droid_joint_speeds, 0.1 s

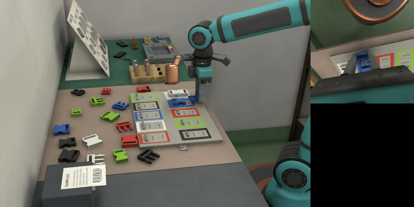R joints 39 -21 131 0 69 -34, 345 -228 37, 0 0 -100, 8 100 0, 33. Camera 756 857 614, -20 -86 -47, -97 23 -1

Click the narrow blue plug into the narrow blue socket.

[-0.02, 0.04, 0.02, 0.00, -0.06, 0.02, 0.83]
